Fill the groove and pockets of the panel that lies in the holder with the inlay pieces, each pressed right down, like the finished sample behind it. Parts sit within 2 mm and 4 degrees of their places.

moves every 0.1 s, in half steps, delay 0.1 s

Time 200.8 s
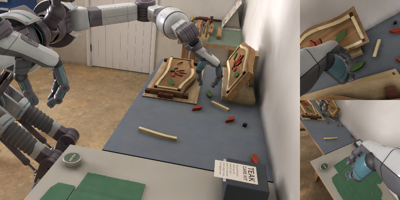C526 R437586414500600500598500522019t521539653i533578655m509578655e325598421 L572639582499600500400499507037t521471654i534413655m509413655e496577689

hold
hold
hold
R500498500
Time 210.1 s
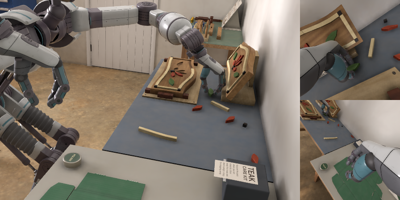C526 R437586413500600500598500522019t521539653i533578655m509578655e325598421 L577645578500600500402500522021t522462653i534420654m509421654e497582687

L480436556496506502500
L468460593494508501500
L463486617494510501500e430508608
L461498626495512503500e420508607
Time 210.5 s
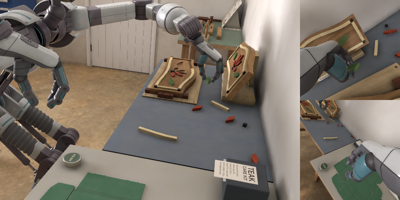C526 R437586413500600500598500522019t521539653i533578655m509578655e325598421 L573633589500600498403501526021t522462653i534420654m509421654e490577699

Re500500500 L460502625493514505500e412514607
L458502623492514504500e406518599
Re504506498 L458506623493514505500e406524589
L461496623492514504500e404510579
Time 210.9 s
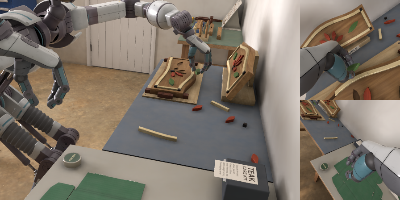C526 R437586413500600500598500522019t521539653i533578655m509578655e324597422 L564633616498600494406500535021t522462653i534420654m509421654e471581722

L458508623493514505500
L461498623493514505500
L459506619495512506500
L463506612496510505500
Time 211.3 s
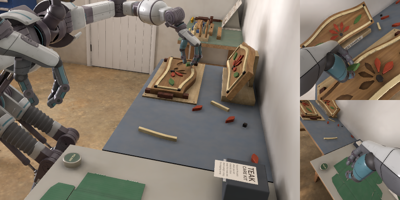C526 R437586413500600500598500522019t521539653i533578655m509578655e325598421 L555633642495599489411501545021t522462653i534420654m509421654e450584738

L472510588497508503500
L483516556
L493514525
L498508509500500503500
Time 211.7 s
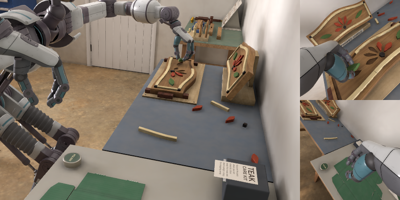C526 R437586414500600500598500522019t521539653i533578655m509578655e325598421 L549634660493599487413501550021t522462653i534420654m509421654e436587745

hold
L499502502
hold
hold
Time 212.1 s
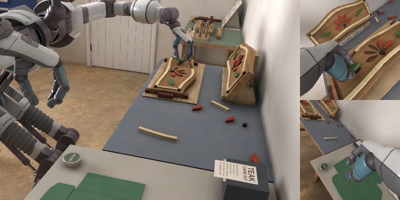C526 R437586413500600500598500522019t521539653i533578655m509578655e325598421 L548635662492599487413500550021t522462653i534420654m509421654e435587745

hold
L498504499497510500500
L497506500496520499500
L499510502
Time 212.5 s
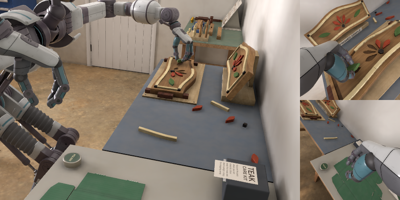C526 R437586413500600500598500522019t521539653i533578655m509578655e325598421 L548636662492599486416501554021t522462653i534420654m509421654e435587745

L500510500
L500510500
L500508500
L502506501
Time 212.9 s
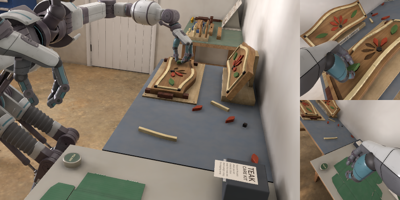C526 R437586413500600500598500522019t521539653i533578655m509578655e325598421 L548638662492599486418501557021t522462653i534420654m509421654e435588745

L502504504
L502502504500502500500i500501500m500501500e499490502
L502500504t500498500i500502500m500501500e500490500
Lt500498500e500496500
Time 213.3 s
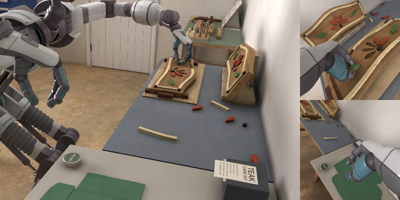C526 R437586413500600500598500522019t521539653i533578655m509578655e325598421 L548639662491599486418501558015t522458652i533421654m509423653e435587745

Lt500498500m500501500
Lt500498500i500502500m500502500
Lt500498500
L501500498499498502500t500498500
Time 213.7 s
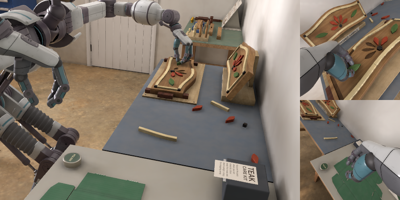C526 R437586413500600500598500522019t521539653i533578655m509578655e325598421 L548639662491599486418501558012t522456652i533423654m509425653e435587745

L501496498492494506500t500497500i500502500m500502500
L501494496490490510500m500502500
L501498496492492506500t499498500
L501504498t499498500i500502500m500502500
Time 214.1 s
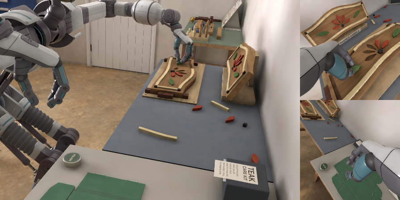C526 R437586413500600500598500522019t521539653i533578655m509578655e325598421 L548638662488597480416500554007t523453652i533425654m509427654e436587745

L500506503t500498499i500503499m500502499
L502506504t500499500m500502500
L503506505
Lt499499500
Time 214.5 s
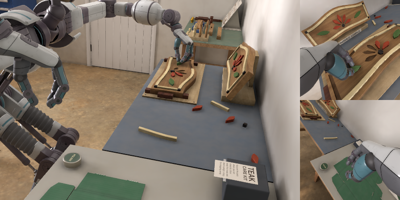C526 R437586413500600500598500522019t521539653i533578655m509578655e325598421 L549638662488597479415500553005t523453652i533428654m509427654e436587745

L502506504
Lm500502499
hold
hold
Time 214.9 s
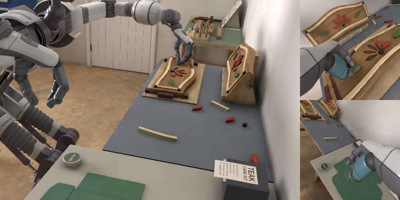C526 R437586413500600500598500522019t521539653i533578655m509578655e325598421 L549638662488597479415500553005t523453652i533428653m509427654e436587745

L501506498502496504500
L503506497502492507500
L504508498503494505500
L502508501t499498499
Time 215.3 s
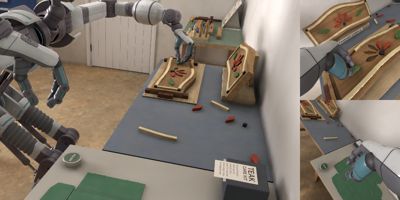C526 R437586413500600500598500522019t521539653i533578655m509578655e325598421 L549638662485597480413497550005t522453652i533428653m509427654e437586745

hold
hold
hold
L503504500493496505500
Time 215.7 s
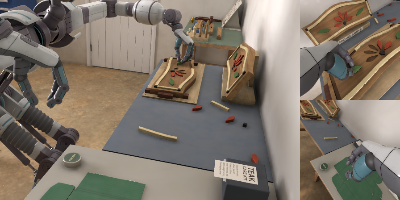C526 R437586413500600500598500522019t521539653i533578655m509578655e325598421 L549638662485597481413497550006t523454652i533428653m509428654e437586745

L504500498490492510500
L503502497492494506500
L501506498
L502508501
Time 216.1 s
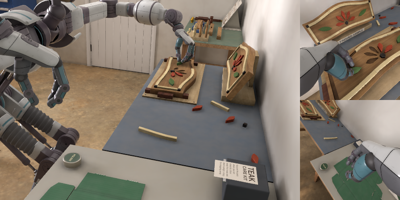C526 R437586413500600500598500522019t521539653i533578655m509578655e325598421 L549638661482595475412495547005t521453652i533428653m509428653e438587744

L502508504
L502508504
L503508505
hold
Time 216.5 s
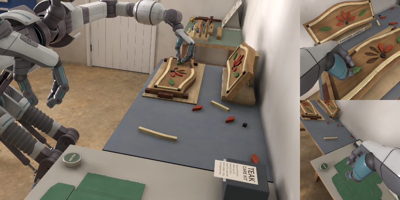C526 R437586413500600500598500522019t521539653i533578655m509578655e325598421 L550638662482595475412495547005t522453652i533428653m509428653e438587744

L502508501
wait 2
L502506501500494503500
L503506503499488504500
hold
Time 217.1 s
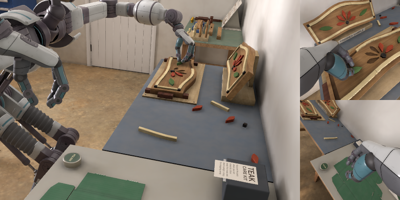C526 R437586413500600500598500522019t521539653i533578655m509578655e325598421 L550638662481595475411494545005t523453652i533428653m509428653e438587744

L503508503
hold
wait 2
L502508504
L503508505
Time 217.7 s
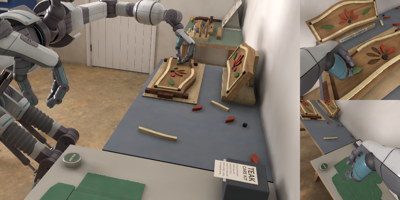C526 R437586413500600500598500522019t521539653i533578655m509578655e325598421 L550638662481595474409493542005t523454652i533428653m509428653e438587744

L503508505
L503506505
hold
hold
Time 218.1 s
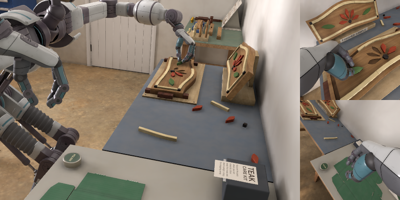C526 R437586413500600500598500522019t521539653i533578655m509578655e325598421 L551638663481595474409493542005t524454652i533428653m509429653e438587744

Lm500501500
hold
Lt499498500
Lt499502501i500497501m500497501
Lt498510501i500491501m500491501
Lt498515501i500488501m500487501
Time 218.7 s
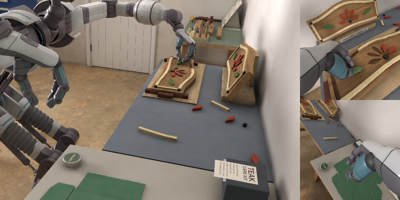C526 R437586413500600500598500522019t521539653i533578655m509578655e325598421 L551638663481595474409493542007t523454652i533426654m509428654e438587744

Lt499515500m500489500
Lt500509500m500491501
Lt500503500i500498500m500492501
hold
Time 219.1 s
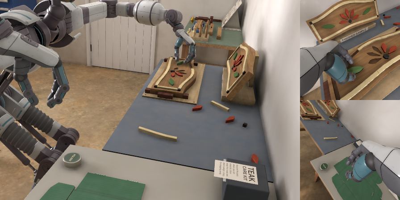C526 R437586413500600500598500522019t521539653i533578655m509578655e325598421 L551638663481595474409494542033t521469653i533416655m509417653e438587744

L500502500503500500500m500494501
L497498495509502495500m500496502
L492494488516506487500m500496502
L491492485521508484500
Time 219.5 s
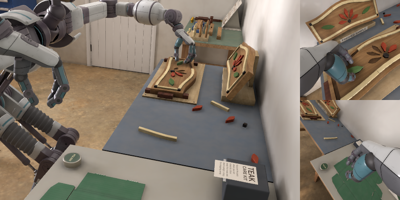C526 R437586413500600500598500522019t521539653i533578655m509578655e325598421 L550638663484596478410494543035t521469653i533415655m509412655e437587744

L491490485524510481500m500502500
L493490486524510481500m500503499
L493494489522508482500m500504499
L497498495513506490500
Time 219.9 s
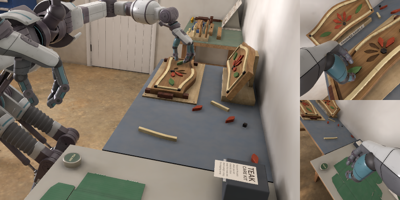C526 R437586413500600500598500522019t521539653i533578655m509578655e325598421 L549637660497600496412499548035t521469653i533415655m509413655e437586745

Lm500501500
hold
L500500500500500500500
hold
L498500499500502500500
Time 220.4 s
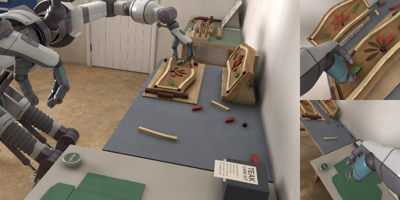C526 R437586413500600500598500522019t521539653i533578655m509578655e325598421 L549636660499600500413500550034t521469653i533415655m509415655e437586745

L490506490500510500500
L483512483500520500500
L485514487500522500500
L490514497500520500500
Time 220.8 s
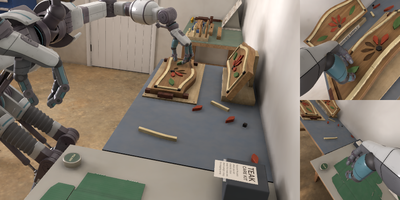C526 R437586413500600500598500522019t521539653i533578655m509578655e325598421 L547638658500600500417500556034t521469653i533415655m509415655e437586745

L495510503500512500500
L496506505
L496502505
L496502507
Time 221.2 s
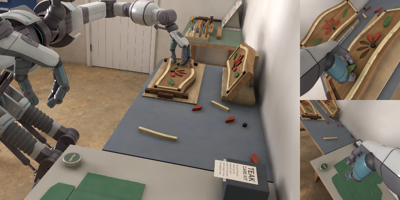C526 R437586413500600500598500522019t521539653i533578655m509578655e325598421 L545640658500600500423500564034t521469653i533415655m509415655e436587745

L499502507
L501502506t500501500
hold
L500502503
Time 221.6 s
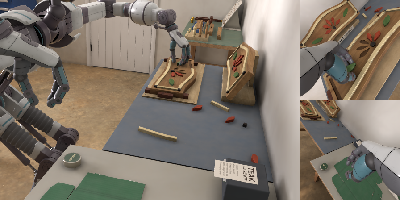C526 R437586413500600500598500522019t521539653i533578655m509578655e325598421 L545640660500600500423500564033t522468653i533415655m509415655e435587746

Lt499502501
hold
L500502500500502500500
L501502496497510500500
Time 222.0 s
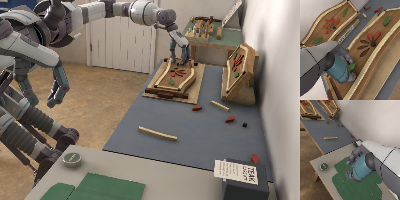C526 R437586413500600500598500522019t521539653i533578655m509578655e325598421 L545640660500600500423500564033t522468653i534415655m509415655e435587746

L502502494497520500500
L498502493500524500500t499502500
L494504492500522500500e507492498
L493504496498514499500e501494498
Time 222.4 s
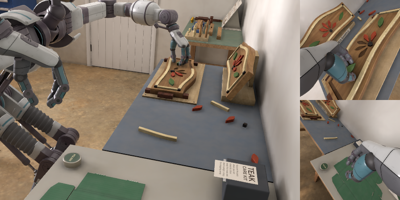C526 R437586413500600500598500522019t521539653i533578655m509578655e325598421 L545639659499600499431500572035t521470654i534415655m509415655e436587745

L496504502
L498504506t501501500
L501504508t501501500
L502504510
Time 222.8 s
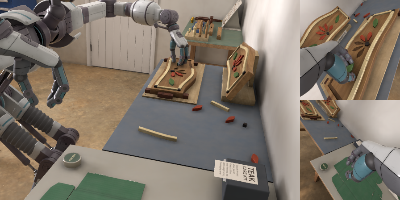C526 R437586413500600500598500522019t521539653i533578655m509578655e325598421 L544639659500600499436501577034t521469653i534415655m509415655e436586745

L502504507
Lt499503500
L500504503500500500500
Lt498504500
Lt498504501
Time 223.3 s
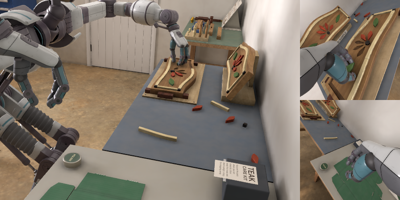C526 R437586413500600500598500522019t521539653i533578655m509578655e325598421 L544640660500600499435501576033t523468653i534414655m509415655e436587745

hold
hold
L502502504t498504501
L504500501
L507496495500500500500t498503500i500501500
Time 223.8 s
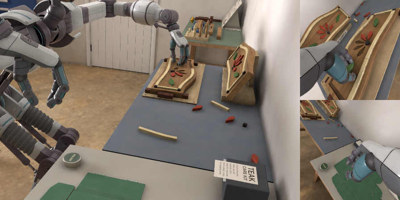C526 R437586413500600500598500522019t521539653i533578655m509578655e325598421 L544639660500600499435500576035t522469653i534414655m509415655e436587745

L505486497500492500500
L501476506500484500500t500499500
L487480528500478500500t501497500
L479490545500478500500
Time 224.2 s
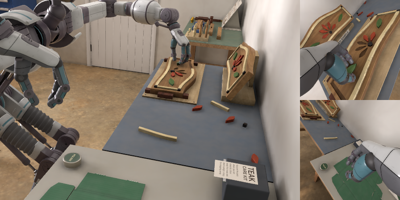C526 R438586413500600500598500522019t521539653i533578655m509578655e325598421 L545637660499600499431500572037t520472653i534415655m509415655e436586745

L485498534500486500500
hold
L500502500
hold
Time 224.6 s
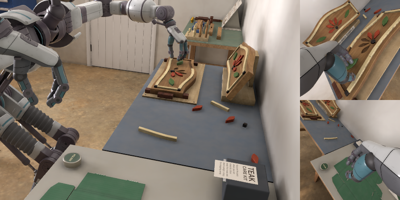C526 R437586414500600500598500522019t521539653i533578655m509578655e325598421 L542636667499600499424500565034t521470654i534415655m509415655e429586748

hold
hold
hold
hold
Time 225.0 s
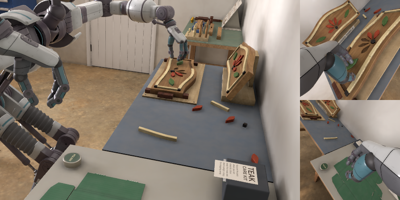C526 R437586413500600500598500522019t521539653i533578655m509578655e325598421 L542636667499600499424500565034t521470654i534415655m509415655e429586748

hold
L499498489501498498500
L498496477
L498500480
L499508492
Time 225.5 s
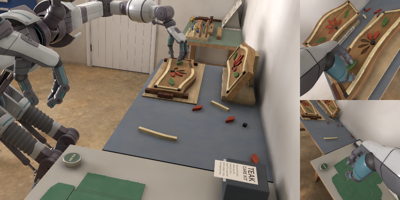C526 R437586413500600500598500522019t521539653i533578655m509578655e325598421 L542635664500600500423500564034t521470654i534415655m509415655e430586747

L500510500
L499506504
L498504506
L498504509i500499500
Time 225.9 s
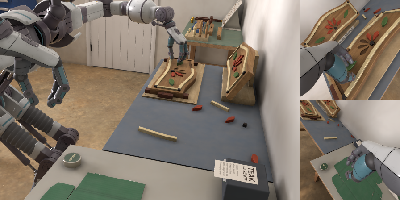C526 R437586413500600500598500522019t521539653i533578655m509578655e325598421 L542636663500600500423500564034t521470654i534415655m509415655e430587747

hold
L501504506
hold
hold
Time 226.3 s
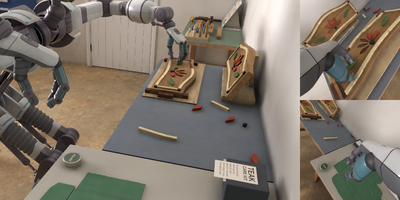C526 R437586413500600500598500522019t521539653i533578655m509578655e325598421 L541637665500600499423500564034t521469654i534415654m509415655e429587748

hold
hold
L502496501
L506490499502498501500
L516490493502488501500
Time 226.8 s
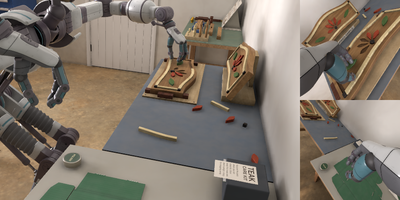C526 R437586413500600500598500522019t521539653i533578655m509578655e325598421 L542636665500600500423500564035t521469654i534415655m509415655e429587748

L526496488500478500500
L522504489500478500500
L512510492500482500500
L501512498500488500500
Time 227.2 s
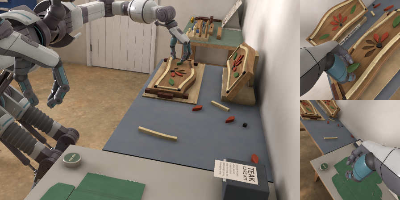C526 R437586413500600500598500522019t521539653i533578655m509578655e325598421 L546636663499600500415499553035t521469654i534414655m509415655e433586746

L495510503
L492508504
L496506502
L496508502i500501500
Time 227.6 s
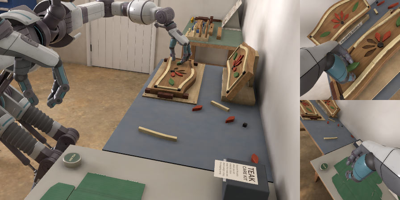C526 R437586413500600500598500522019t521539653i533578655m509578655e325598421 L545638663499600500413500549036t521469654i534413655m509413655e433587746

Li500502500
Lm500502500
Lm500503499
Lm500504499
hold
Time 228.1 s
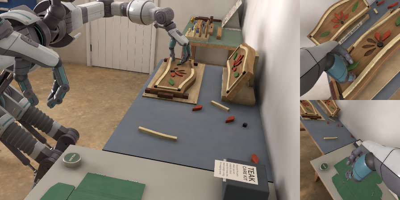C526 R437586413500600500598500522019t521539653i533578655m509578655e325598421 L545638663500600500413500549036t521469653i534414655m509412655e432587747

Lm500505499
L500494500i500502500
L499486502m500506499
L489484507500502500500m500506498
L480490512i500499500
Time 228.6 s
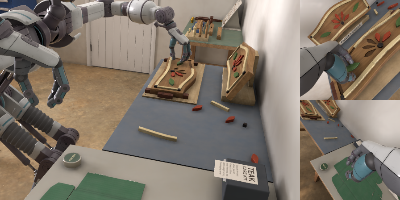C526 R438586413500600500598500522019t521539653i533578655m509578655e325598421 L545637663499600500413500550034t521469653i534416655m509413655e432587747

L481502510
L488512505
L492522504m500509498
L493524502m500511497
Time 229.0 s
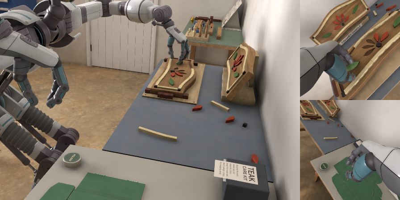C526 R437586413500600500598500522019t521539653i533578655m509578655e325598421 L543635665501600499413501550037t521469654i534415655m509409655e429587748

L492522504m500513497
Lm500514497
Lm500515497
Lm499517496
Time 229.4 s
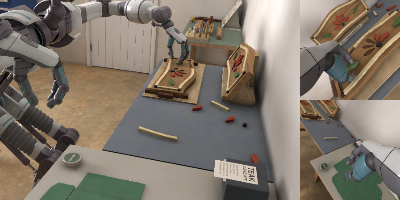C526 R437586413500600500598500522019t521539653i533578655m509578655e325598421 L543636665502600499413503550038t521469653i534414655m509409655e428587748

L493518505m499518496
L499514502m499519495
L506512499m500519495e517492496
L507512498i500501500m500519495
L504512498i500500499
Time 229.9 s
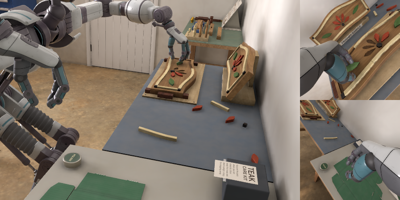C526 R437586413500600500598500522019t521539653i533578655m509578655e325598421 L544636664502600499414502550035t521469653i534415655m509413655e430587748

L500514500i500500499
L499516502i500499500m499512496
L499518502m499510497
L499518502m499509497
